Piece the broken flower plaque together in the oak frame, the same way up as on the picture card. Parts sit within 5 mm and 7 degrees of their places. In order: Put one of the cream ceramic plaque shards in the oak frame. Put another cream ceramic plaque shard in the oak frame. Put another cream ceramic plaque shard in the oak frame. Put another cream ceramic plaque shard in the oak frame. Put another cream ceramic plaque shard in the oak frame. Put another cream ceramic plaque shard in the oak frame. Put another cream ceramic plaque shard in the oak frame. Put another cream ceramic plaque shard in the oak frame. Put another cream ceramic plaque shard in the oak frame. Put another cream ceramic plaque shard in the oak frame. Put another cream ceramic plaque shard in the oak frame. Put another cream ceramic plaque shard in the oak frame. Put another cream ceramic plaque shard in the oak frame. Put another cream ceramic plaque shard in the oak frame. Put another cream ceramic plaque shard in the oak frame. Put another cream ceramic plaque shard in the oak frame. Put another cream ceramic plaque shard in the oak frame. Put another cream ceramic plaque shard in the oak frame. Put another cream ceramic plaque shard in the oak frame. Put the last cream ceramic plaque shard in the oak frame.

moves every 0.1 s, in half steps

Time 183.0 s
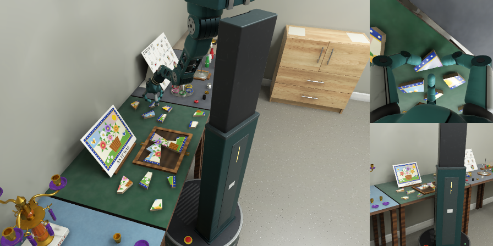C538 R454730598500600500598500480046t500469636i527515636m473516637e498649539

R500518500
R500514500
R500510500
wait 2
R500500500
Rt500504500i496498500m504497500
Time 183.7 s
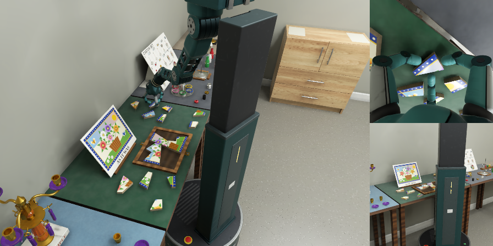C538 R454733598500600500598500480046t500469636i527515636m473516637e498648540

Rt500508500
Rt500506500i496498500m504497500
Rt500504500i496498500m504497500
Rt500499499i499499499m501499499
Rt500502498i495497497m505497497
Ri496498498
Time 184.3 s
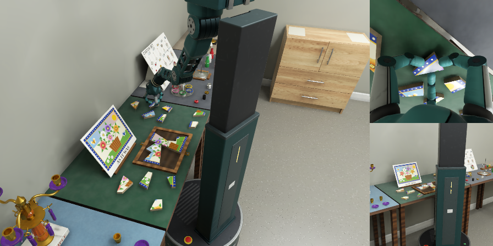C538 R454733598500600500598500480032t500475636i521512635m479512636e498648540

Ri496498498
Rt500503499i496498499m505497498
Rt500504498i495497498m506497497
Rm507496497
Rt500505497i494496497m507496496
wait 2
R500496500
R500488500
R500476500
R500466500
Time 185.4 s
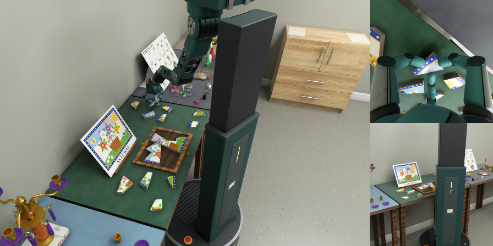C538 R454730598500600500598500480032t500476636i521512636m479512636e498649539

R500464500
R500468500t500506497i493496496m509495495
R500476500t500507496i492495495m510494494
R499484502t500508495i491495494m511493493
Rm511493493
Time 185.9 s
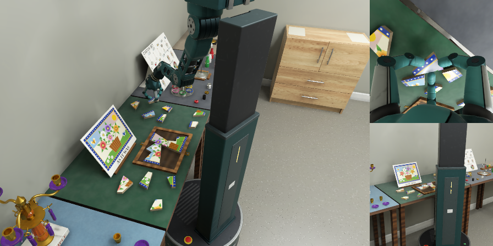C538 R454724598500600500598500480032t500476636i520512635m479512636e499650537

Rm511493493
Rm511493493
hold
B499500500
B490500500
B475500500
B460500500
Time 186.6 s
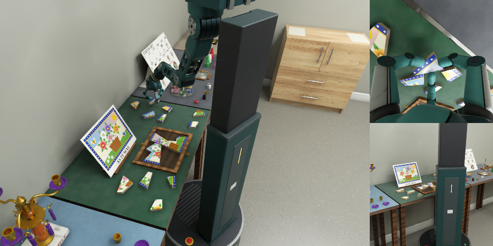C538 R456725596501600500598499480032t500476636i520512635m479512636e502650534

B455500500
B460500500
Rt500505497i494497497m507495495 B475500500
Rm507495495
Rm507495496
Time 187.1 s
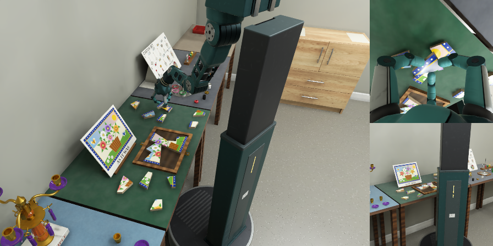C538 R469723582499600501598501480032t500476636i520512635m479512636e513650522

Rm507495496
Rm507495496
Rm507494495
Rm507494495
Rm507494496
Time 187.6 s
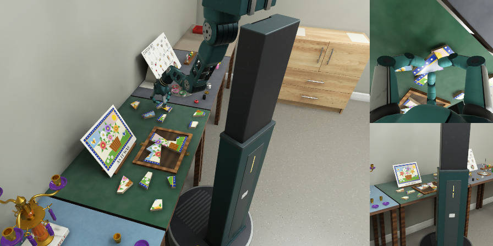C538 R467723583500600500598500480032t500476636i520512635m479512636e513650523

Rm507494496
Rm507494495
Rm507494495
R503496495m507494495
R501492480m507494495
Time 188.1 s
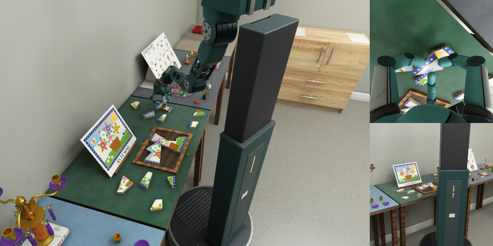C538 R467724583500600500598500480032t500476636i520512635m479512636e513650522

R497492461500496500500m507494495
R491492428500494500500m507494495
R486490399500492500500m507494495
R483492377500490500500m507494495
R482494372500490500500t500506496m508493494
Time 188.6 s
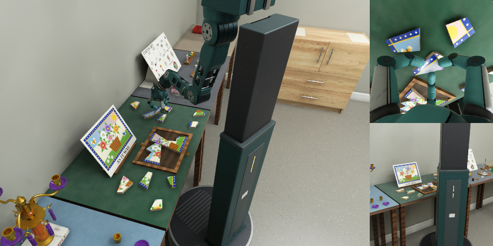C538 R465721564500600501599500485032t500476636i520512635m479512636e518657506

R483498370498490499500t500507496i492495496m509493494
R483500373498490499500t500508495i491495495m510492493
R483506375499490502500m510492493
R483508375499490502500m510492493
R482510372497490501500m510492493
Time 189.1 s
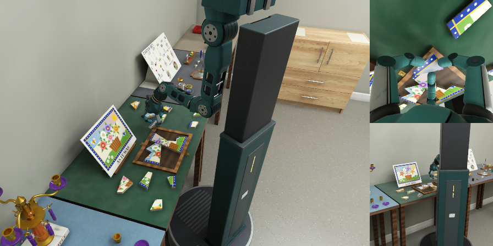C538 R461722534500600501600500493032t500476636i520512636m479512636e529660488

R483512375498490499500m510492493
R483514386500492500500m510492493
R486516403499492502500m510492493
R490512430m510492493
R495510457497496501500t500507496i492495496m509492494
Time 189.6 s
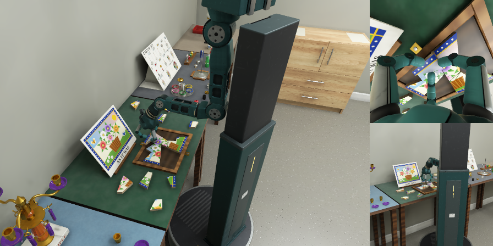C538 R457725505500600501600500501031t500476636i520512636m479512636e537660485

R496504480i494496496m508493494
Rt500506496i495497497m507493495
R500500500t500506497m507493495
Rm507493495
Rm507493495
R500504500503500499500m507493495
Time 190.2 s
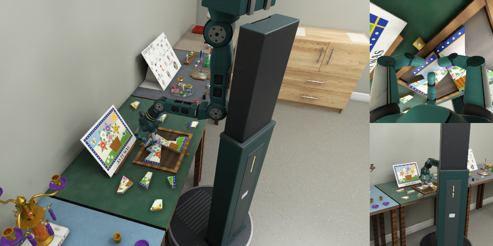C538 R456726502500600500600500502031t500476636i520512636m479512636e537660485

R499510502504500497500m507493495
R499514502m507493495
R500514500m507493495
R502512501m507493495
R506510501m507493495
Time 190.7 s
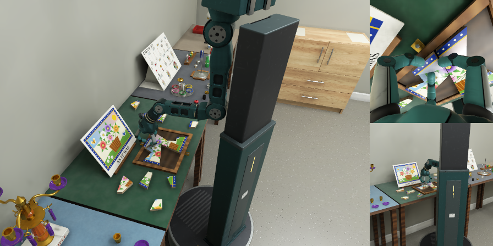C538 R456729502501600502600499502031t500476636i520512636m479512636e536660485

R506506501m507493495
R504506500m507493495
Rm507493495
Rt500504497i496498498m505495496
Rt500502499i499499499m502498499
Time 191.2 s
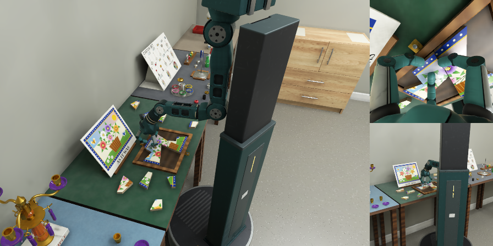C538 R457730502501600502600499502032t500476636i520512636m479512636e537660485

R500500500t500499500i501500500m499500500
Rt500498500i501501500m499501500
Rt500497500i502501500m498501500
Ri502501500m498501500
Ri502501500
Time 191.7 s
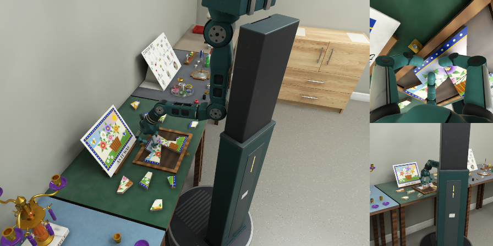C538 R457730502501600502600499502036t500473636i522513636m477513636e537660485

hold
hold
R500492500t500498500i503502500m498501500
R500484500
R497482492500492500500t500494503i507504504m493504504
R493484479500480500500t500494503
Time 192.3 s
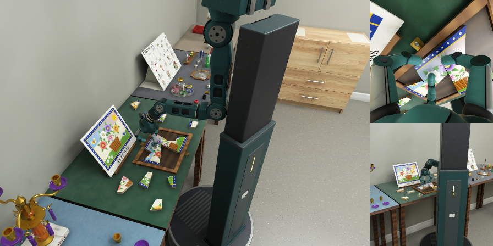C538 R457728502501600502600499504043t500470637i526515637m474515637e537660485

R485486454500458500500
R481486436500440500500t500498501
R477490426500430500500
R473492424498428499500
R474494422498426499500
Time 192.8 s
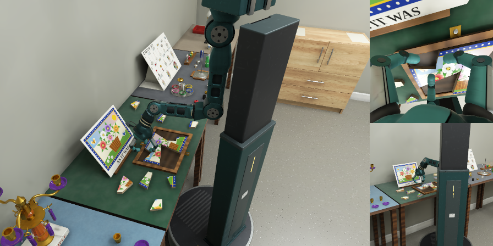C538 R451725485500600502582499557053t500465639i530517640m470517640e533660486

R473494421498426499500
R474496422498426499500
R474498422496426498500
R474500422496426498500
R474502422498426499500
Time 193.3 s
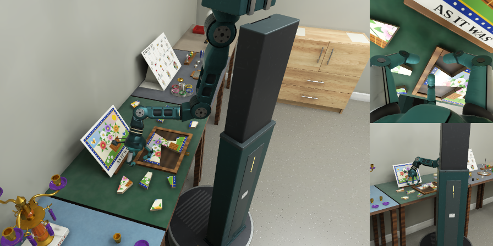C538 R445724464499600501530499595053t500465639i530517640m470517640e518659486

R474502422498426499500
R474504422498426499500
R474506422498426499500
R474508422498428499500
R475510429498434499500
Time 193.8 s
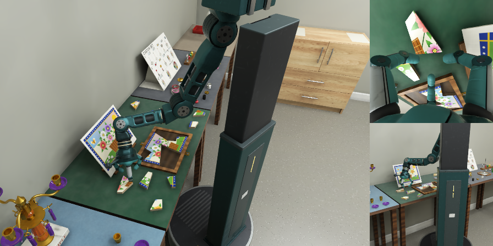C538 R439726446500600501472499596053t500465639i530517640m470517640e497653478

R479510440498444499500
R487508460498460499500
R494506477500476500500
R500504491500490500500
hold
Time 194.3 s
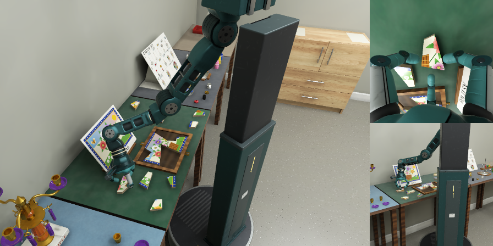C538 R436728437500600500443500582053t500465639i530517640m470517640e484644471

hold
hold
R497506501
R497514501
R500522500
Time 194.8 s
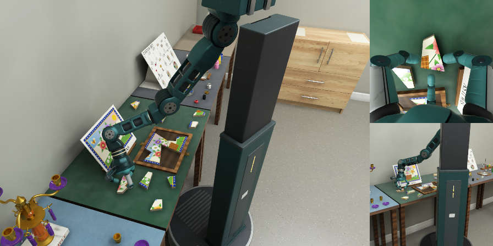C538 R436730437500600500443500582053t500465639i530517640m470517640e483644470

R500524500
R500520500
R500510500
R502506501
hold
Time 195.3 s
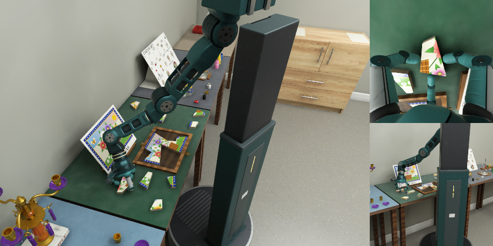C538 R436733437500600500443500582053t500465639i530517640m470517640e479641469

hold
Rt500502499i498499497m502499497
Rt500505497i496498496m504498496
Ri496498497m504498497
Rt500500499i499499500m501500500
Rt500502498i496498498m504498498
Rt500502499
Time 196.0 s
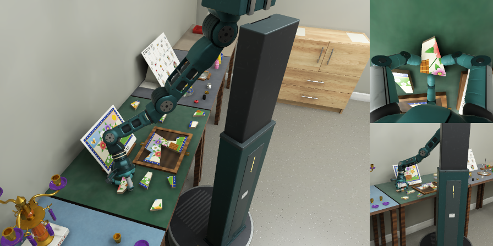C538 R436733437500600500443500582044t500469636i526515636m474515637e479641469

Rt500503498i496498497m504498497
Rt500504499i496497498m504498498
Rt500504498i495497497
Rt500505498i494496497m505497497
Rm506497497
Rt500506498i493496497m507496497
Rt500506497i492495496m507496496
R500498500
R500490500t500507496i490494495m509495495e498488499
R500474500e496472498
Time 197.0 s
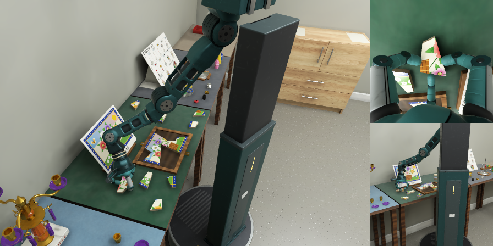C538 R436732437500600500443500582044t500469636i526515636m474515636e479641469

R500456500t500509496i489493494m510494495e500458500
R500444500e506458501
R502440501e512462504
R502446501e506460501
R502452501e502456501
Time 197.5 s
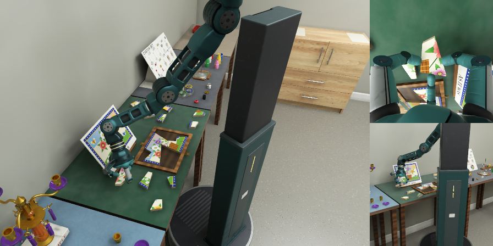C538 R436718437500600500443500582044t500469637i526515636m474515636e481630470

R500460500e491448495
R500474500e485450495
Re488474496
R500500500
hold
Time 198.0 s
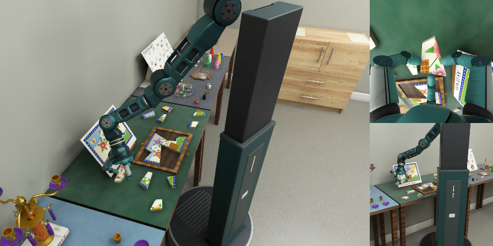C538 R436714437500600500443500582044t500469637i526515636m474515636e479621469

hold
hold
R505498507500498500500
R514496516
R537498543500496500500
R559502570500494500500
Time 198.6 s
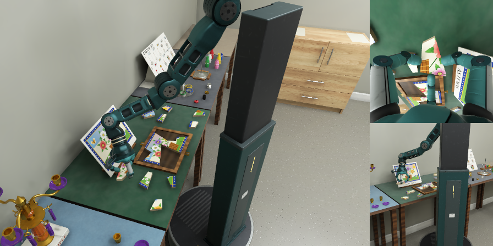C538 R439714440500600500442500581044t500469637i526515636m474515636e485627472

R577508592501494498500
R583512602500492500500
R584518605500492500500
R583522602502492501500
R579526600503492499500
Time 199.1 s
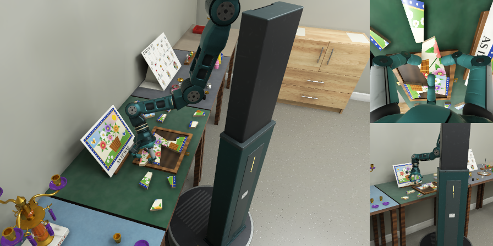C538 R457717463500600499437500578044t500469637i526515636m474515636e511639485

R580530599503492499500
R573532591501494498500
R565532580500494500500
R545526558502496501500
R528518537
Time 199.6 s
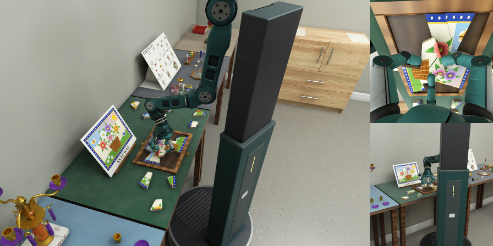C538 R477725487500600499433501574044t500469637i526515636m474515636e524641488

R510510516t500509494i489493494
R502504505
hold
hold
R502504501
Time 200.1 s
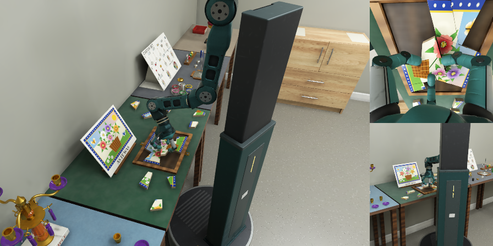C538 R478726489500600500433500574044t500469636i526515636m474515636e525641488

R503510499
R501514498
R500514500
R497512501500498500500
R496508503
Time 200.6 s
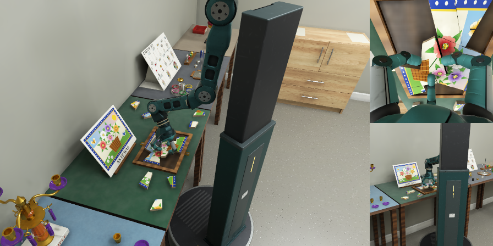C538 R478729489500600500432500574044t500469636i526515636m474515636e523641488

R496504503500498500500
R498504504
hold
Rt500507496i492494496m507496497
R500500500t500502499i497498499m503499499
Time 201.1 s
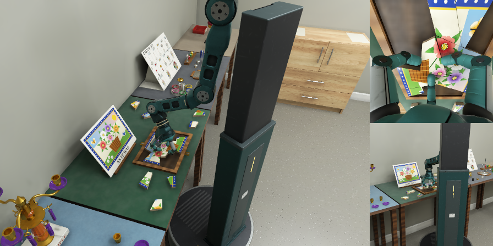C538 R478730489500600500432500573044t500469636i526515636m474515636e522641489

Rt500500501i501500500m499500500
Rt500499501i501501500m499501500
Rt500499502m498501500
Rt500499501i502501502m497502502
Rt500498501
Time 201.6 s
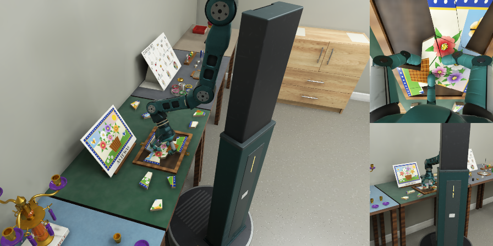C538 R478730489500600500432500573047t500468638i528516637m473516637e522641489

hold
hold
hold
R500494500i501500500
R502488501500498500500
R509484513500492500500
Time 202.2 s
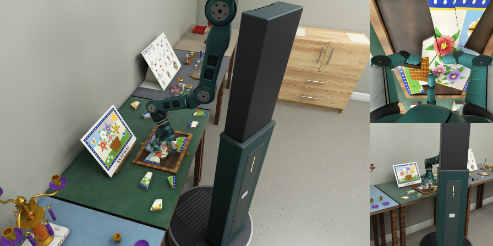C538 R478729490500600500431500572050t500467638i529517638m471517638e523641488

R520484532500482500500
R535486565500466500500
R548488591500452500500
R559490606501446498500
R561490609501442498500
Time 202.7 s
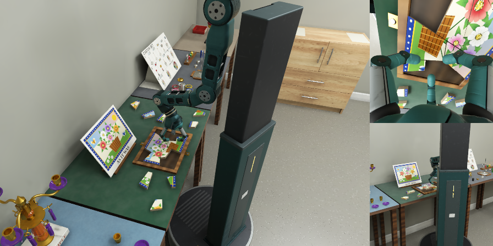C538 R489726509500600499410500544050t500467638i529517638m471517638e526641489

R561492609503442499500
R562496612503440499500
R563498615503438499500
R565498620503436499500
R567502621504436497500
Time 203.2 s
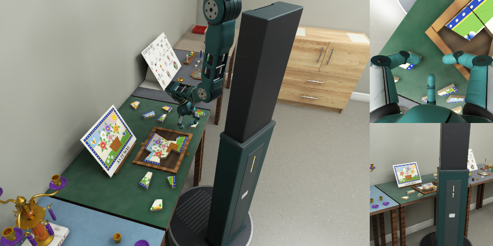C538 R505725538499600499400499492050t500467638i529517638m471517638e527641491

R567504621504436497500
R565506620503436499500
R563508619504438500500
R560510608504442500500
R551510595503450499500
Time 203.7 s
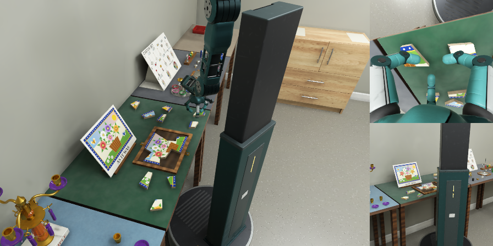C538 R521727567499600499418499443050t500467638i529517638m471517638e526640500

R536510570503464499500
R520508544503478499500
R508504520503490499500
R501500507503496499500
hold
